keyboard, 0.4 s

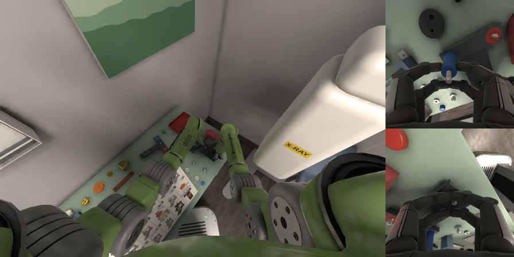R 142 866 382, -21 97 -10, 18 -6 -98, 0, tips 18 -4 127, 18 6 128, -18 6 129, -18 -5 130. L 11 817 408, -1 100 0, 94 1 35, 19, tips 20 16 130, 18 -19 130, -18 -5 129, -18 5 129. Base. Head -7 56. Camera 1683, 0 83 56, 100 0 0

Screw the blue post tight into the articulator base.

R> d1 r10 w6 i1 l1 L> x15
